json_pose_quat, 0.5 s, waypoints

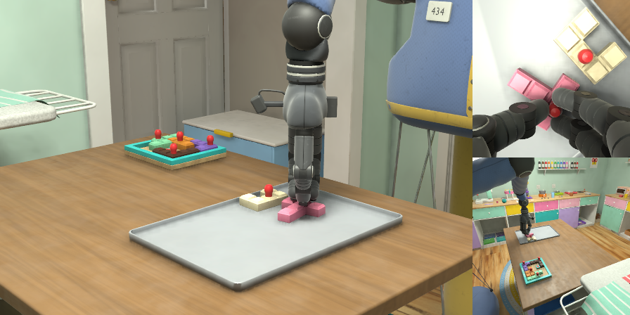R 659 58 45, 1 0 -100, -73 -69 0, 1, tips 0 -14 176, 15 10 178, -15 10 178. Camera 1444 832 408, -62 -74 -27, -77 64 -1
{"arm": {"position": [0.659, 0.058, 0.045], "rotation": [0.001, -0.918, 0.396, -0.003], "gripper": 0.001, "thumb": [0.000, -0.014, 0.176], "index": [0.015, 0.010, 0.178], "middle": [-0.015, 0.010, 0.178]}}

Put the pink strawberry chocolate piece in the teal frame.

{"arm": {"position": [0.659, 0.057, 0.086], "gripper": 0.000, "thumb": [0.000, -0.011, 0.175], "index": [0.015, 0.008, 0.177], "middle": [-0.015, 0.008, 0.177]}}
